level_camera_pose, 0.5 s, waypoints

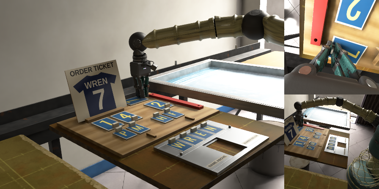R -23 433 1421, 1 100 0, -75 0 -66, 9. Base. Camera 471, -2 30 96, 100 5 0
R494608605501600500425500434009 B500500500

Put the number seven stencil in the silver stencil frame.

R494605605501600500424500435000
